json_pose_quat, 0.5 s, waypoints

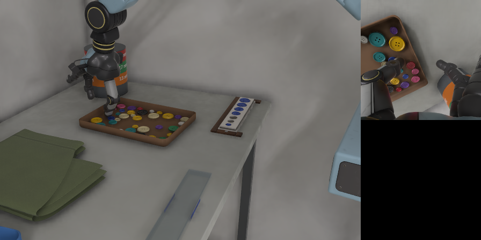R 870 25 42, 26 -8 -96, 92 -29 27, 73, tips 0 -49 176, 30 125 157, 0 47 178, -30 125 157. Base. Camera 108 836 479, 46 -78 -42, -86 -51 0
{"arm": {"position": [0.870, 0.025, 0.042], "rotation": [0.111, 0.799, 0.585, 0.082], "gripper": 0.073, "thumb": [0.000, -0.049, 0.176], "index": [0.030, 0.125, 0.157], "middle": [0.000, 0.047, 0.178], "ring": [-0.030, 0.125, 0.157]}, "base": [0.000, 0.000, 0.000]}

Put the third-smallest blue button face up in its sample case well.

{"arm": {"position": [0.846, 0.032, 0.044]}}
